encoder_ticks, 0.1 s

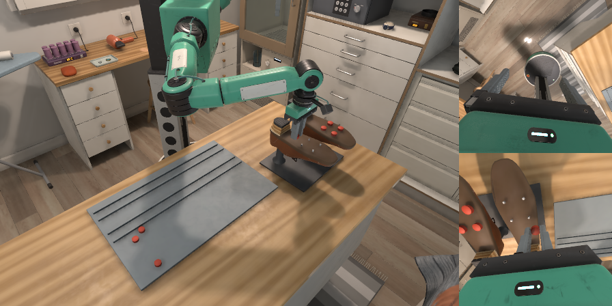R joints 70 81 -61 93 -92 100 50, 500 -579 198, -1 0 -100, -63 -78 0, 19. L joints 121 45 -89 119 -59 100 -104, 416 184 371, 0 0 -100, 0 -100 0, 110. Torso joints 634. Base. Camera 376 -1391 797, -9 75 -65, 99 12 0
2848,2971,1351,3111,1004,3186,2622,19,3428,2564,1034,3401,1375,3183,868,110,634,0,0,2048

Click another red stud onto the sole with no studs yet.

2893,2911,1315,3082,993,3190,2651,10,3429,2564,1034,3402,1375,3183,869,110,634,0,0,2048
